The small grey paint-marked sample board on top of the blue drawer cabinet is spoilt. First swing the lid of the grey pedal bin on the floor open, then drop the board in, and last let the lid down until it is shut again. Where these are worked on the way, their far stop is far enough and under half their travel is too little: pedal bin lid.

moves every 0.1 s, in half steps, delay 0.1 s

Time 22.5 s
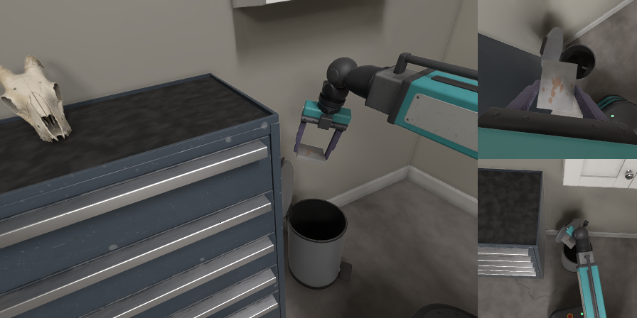C533 R548612424481596520593524474088e575548389

R517606526496506507500
R517606526496506507500
R517606526497506505500
R518606529497506505500
R516604528497506505500
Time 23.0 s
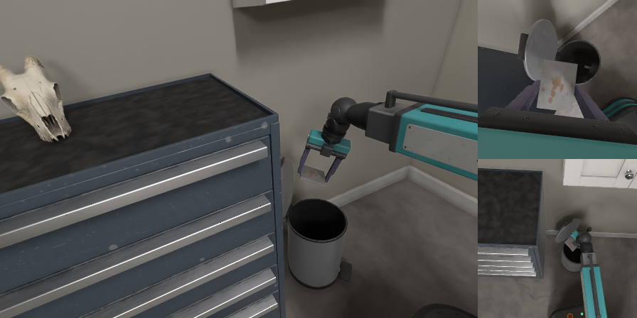C533 R553643431476595517590529467088e581572397

R518604529497506505500
R518606529497506505500
R519606531497506505500
R517604530497506505500
R518602529497506505500
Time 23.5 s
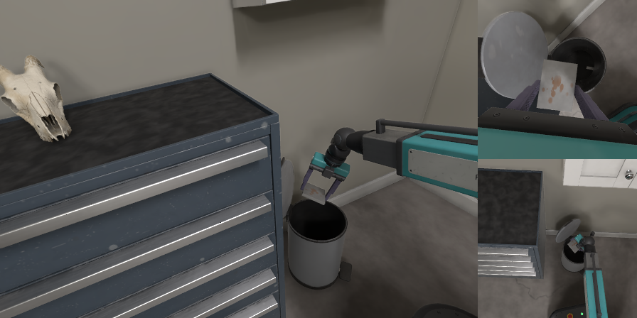C533 R557672439472595516586532462088e586596405

R518598529498504503500
R517590526499502502500
R517576523
R511556518
R506530510500500500500
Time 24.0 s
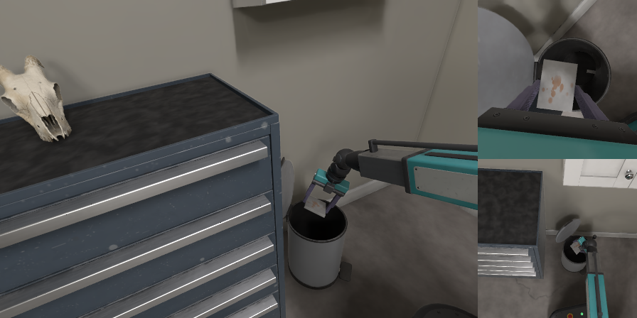C533 R561694446469594515585534459088e591618414

R503510502
hold
hold
hold
R500522500
R499546502
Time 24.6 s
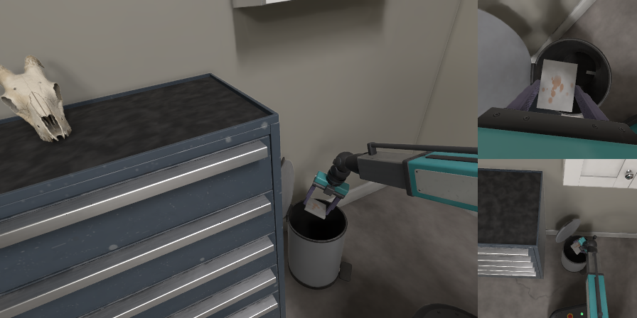C533 R562698447469594515585534459088e592622415

R499564502
R500570500
R500572500
R498570499
R498562499
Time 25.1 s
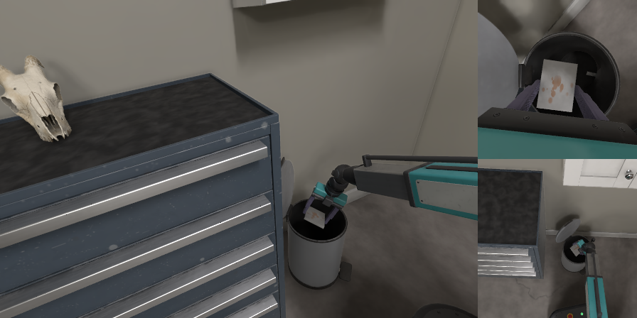C533 R562714447469594515585534459088e591636416

R499552502500500500520
R500530500
hold
R500498500
hold
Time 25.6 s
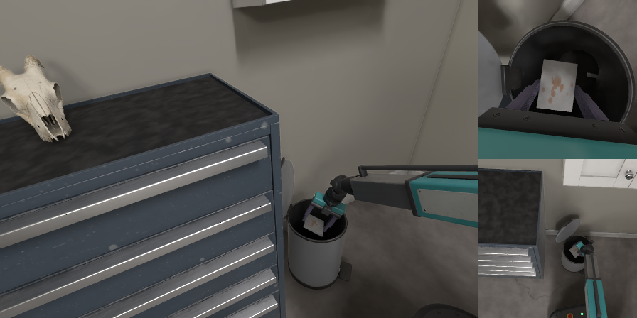C533 R562725447469594515585534459088e591646417

hold
hold
hold
hold
R500472500
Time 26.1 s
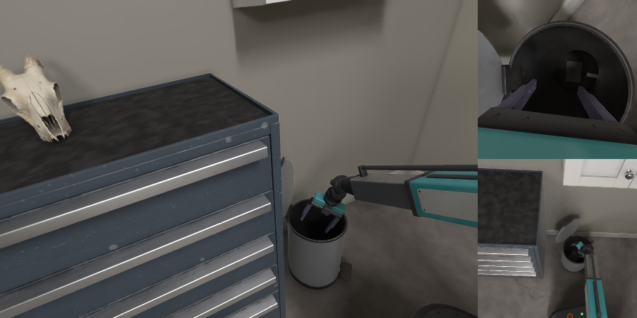C533 R562725447469594515585534459108e591646417

R500442500
R500416500
R500406500500500500489
R497398501
R497394501500500500468
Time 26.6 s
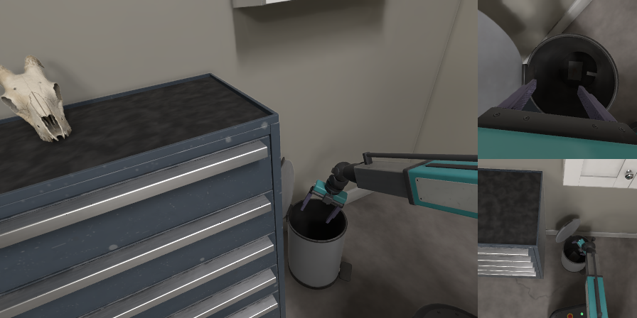C533 R562706447469594515585534459108e591632416

R500392500
R502392501500500500467
R502392501
R503392499499500502480
R503392499
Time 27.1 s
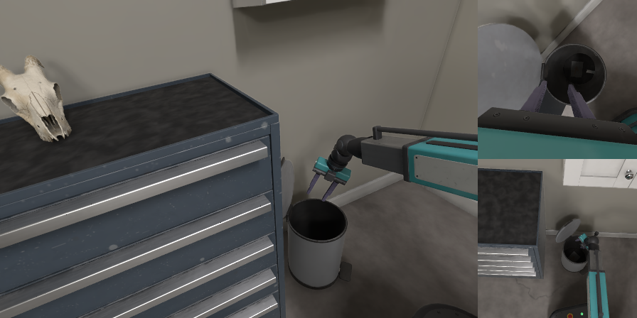C533 R562678447470594515585534459045e591607414

R500392500
R495392501
R490394506
R480396511
R464404519
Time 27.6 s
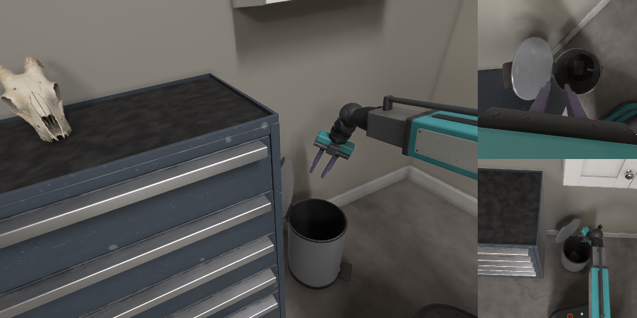C533 R561649448469594515584534459036e592583414

R442422529
R424444537
R416470542
R416494542
R426508536
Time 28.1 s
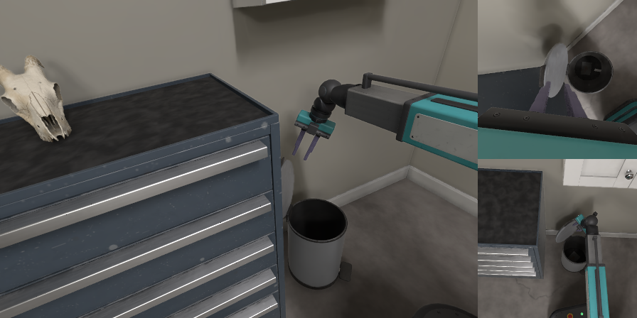C533 R546634455469594515585534459036e578568422

R442512529
R468508516
R488502505
hold
hold
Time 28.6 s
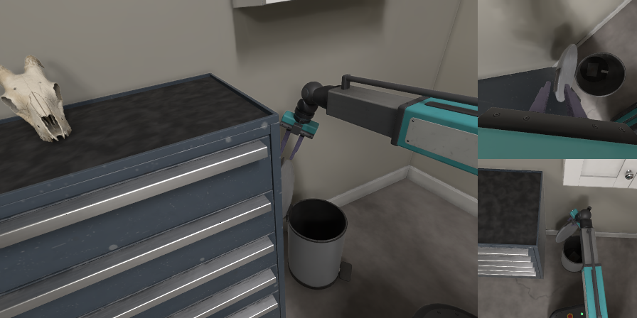C533 R533635461469594515584534459036e566569429

hold
R494518503
R483536506
R479544509
R482542508
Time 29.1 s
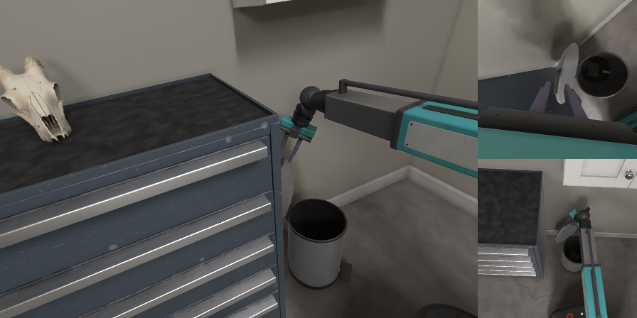C533 R531640462469594515584534459036e565572429

R492534502
R504524498
R522510490
R535500483
R548498477502498501500
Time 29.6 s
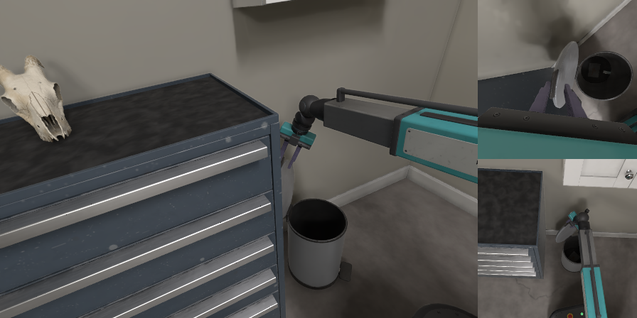C533 R532647461469594515584535459036e565579430

R557504473503498502500
R567512467503500506500
R574518464504500509500
R575524465506500513500
R573530465507500516540
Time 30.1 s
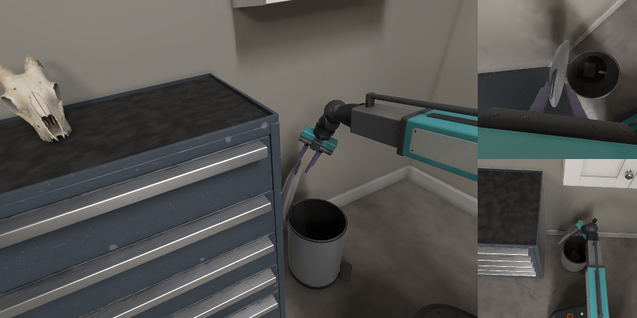C533 R547648454464592517583540460036e582581419

R570538466505500515540
R566540469505500512540
R554536473504500509540
R541532480503500506540
R531534486503500502540
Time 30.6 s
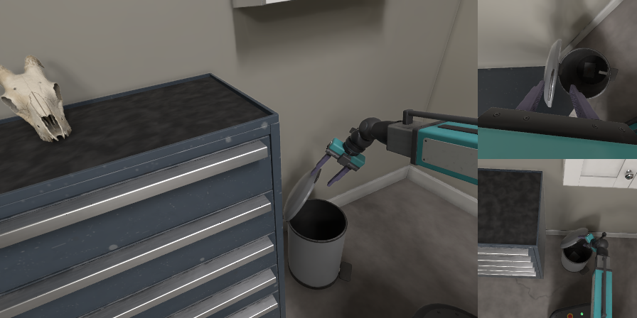C533 R566658445453585522577552463075e604592407

R528538488500500500540
R526544487498500499540
R529548486500500500533
R532558484
R536566481
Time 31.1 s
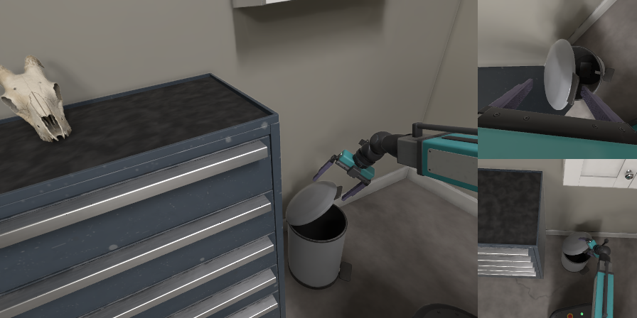C533 R572668442452585523576553464126e611601403

R535572483
R531572486500500500500
R528572488502500504500
R522568490503500506500
R518560492504500509500
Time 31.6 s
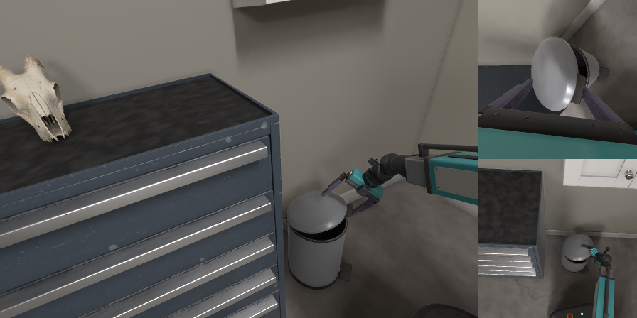C533 R581689438450583524575556465126e619618399

R513552494503500506500
R509542496503500506500
R506532497501500505500
R504524498
R503520499502500501500
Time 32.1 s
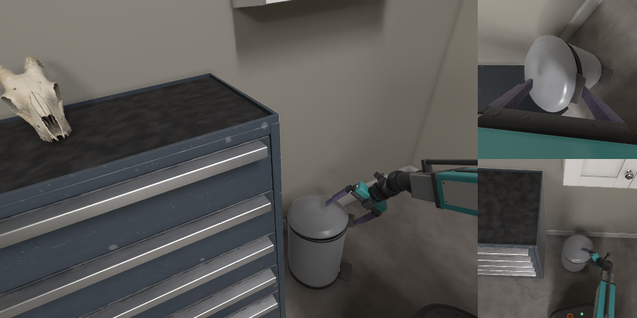C533 R584700436444579527571562466126e625631397

R503514499502500501500
R502510501
R500508500499500502500
R500508500
R500508500502500501500
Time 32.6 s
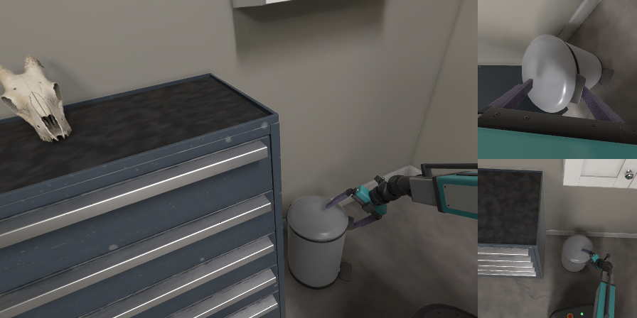C533 R585704436443578527570563466126e626635397

R500508500502500501500
R500508500
R500508500
R500508500
R500508500502500501500
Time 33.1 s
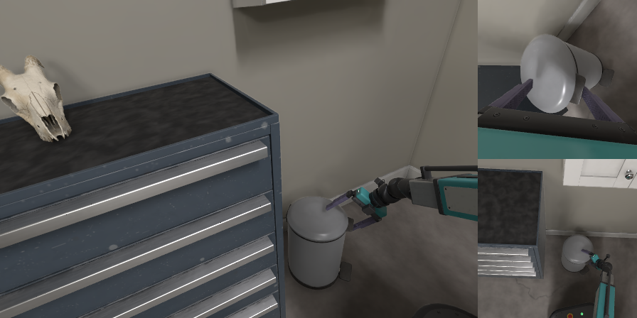C533 R585706436443577528570564467126e627638397

R500508500
R500508500499500502500
hold
hold
hold
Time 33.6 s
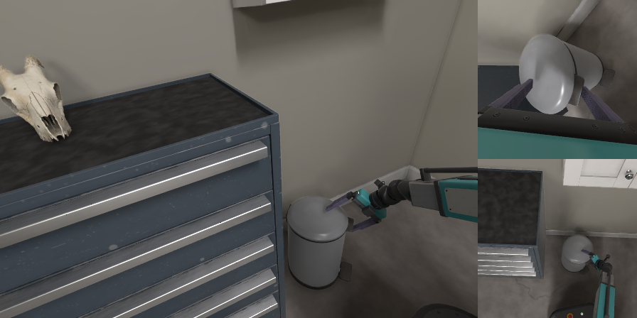C533 R585708436442576528569565467126e627640397

R509488492499500495500
R520476486495500488500
R526462483490500481500
R530454485487500474500
R528448488485500470500
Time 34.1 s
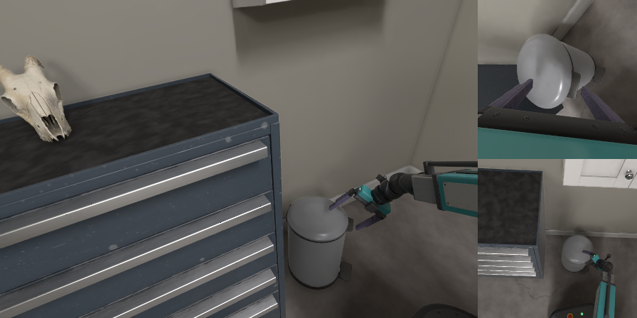C533 R588703434448582525574558465126e627632396

R519442490486500471500
R503434499492500482500
R487428506498500492500
R481434510
R483446509
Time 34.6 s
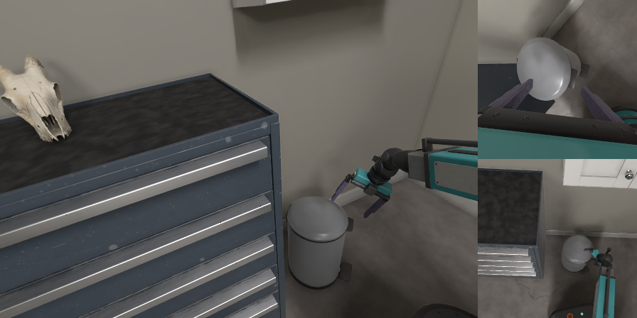C533 R591687433465592517583539460126e619612398

R490470506
hold
hold
R500500500
hold
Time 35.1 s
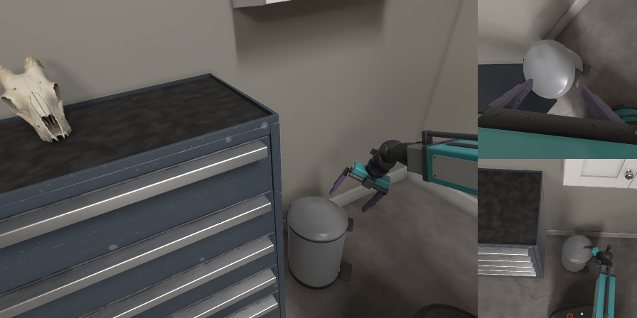C533 R589680434465592517583539460126e617606399

hold
hold
hold
hold
hold
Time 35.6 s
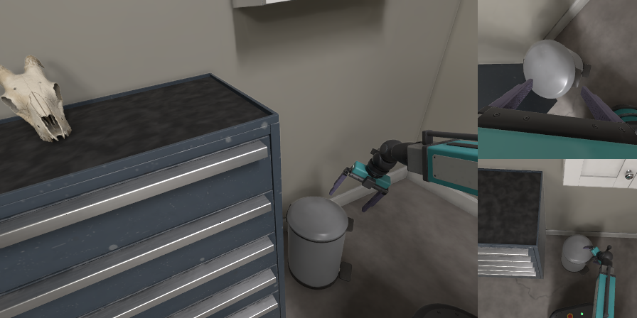C533 R589680434465592517583539460126e618606399

done
